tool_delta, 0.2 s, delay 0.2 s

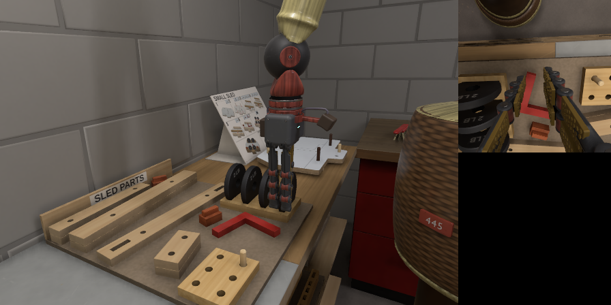R 106 272 563, 1 100 1, -49 1 -87, 29. Base. Camera 390, -1 29 96, 100 3 0

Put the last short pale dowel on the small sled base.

R476602499498500500500
